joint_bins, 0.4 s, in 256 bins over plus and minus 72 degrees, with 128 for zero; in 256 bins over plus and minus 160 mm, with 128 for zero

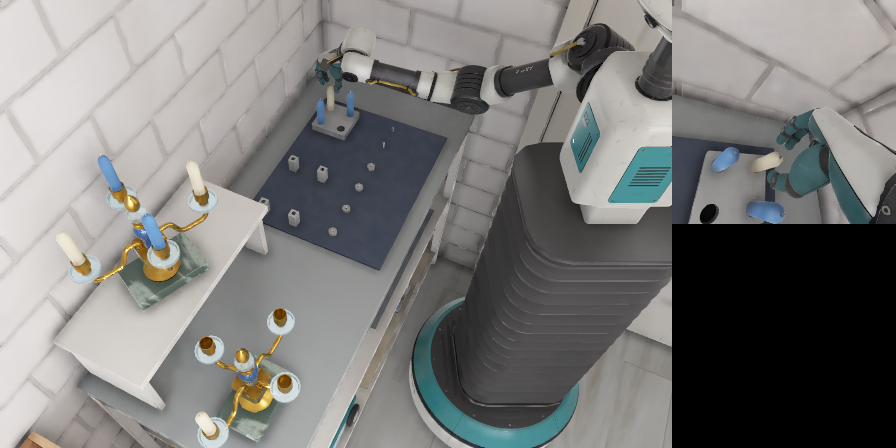R joints 35 28 60 0 -68 40, 558 -545 122, 0 0 -100, 64 -77 0, 38, tips 15 20 125, 23 73 126, 6 73 125, -10 40 66, -21 39 60. Torso joints 458. Base. Camera 525 761 1272, 1 -58 -82, -100 -1 -1

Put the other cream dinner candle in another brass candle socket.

128 126 121 126 135 129 100 128 128 128 128 128 128 128 128 128 128 128 128 128 128 128 128 128 128 128
